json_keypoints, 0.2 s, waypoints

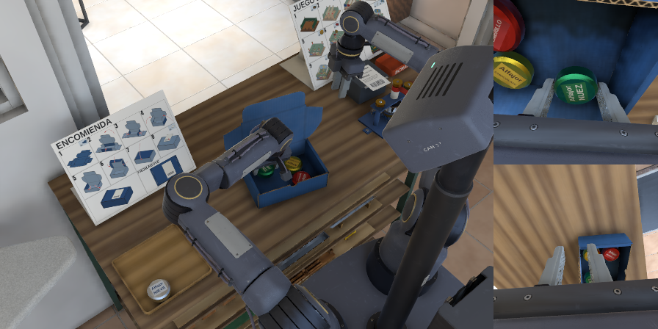R 513 -335 225, 2 11 -99, -97 26 1, 30. L 533 -88 44, 33 -9 -94, 27 96 0, 56. Base. Camera -222 480 1150, 55 -36 -76, -59 -81 -3
{"right": {"points": [510.8, -348.1, 344.5, 537.4, -341.6, 225.1, 489.5, -329.0, 225.4]}, "left": {"points": [493.7, -76.6, 156.8, 542.9, -51.0, 43.8, 522.6, -124.0, 43.9]}, "base": [0.0, 0.0, 0.000]}

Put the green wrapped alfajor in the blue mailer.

{"right": {"points": [510.6, -348.3, 344.5, 537.2, -341.9, 225.1, 489.3, -329.3, 225.3]}, "left": {"points": [493.3, -76.9, 144.0, 542.2, -52.4, 31.0, 522.5, -123.4, 31.1]}}
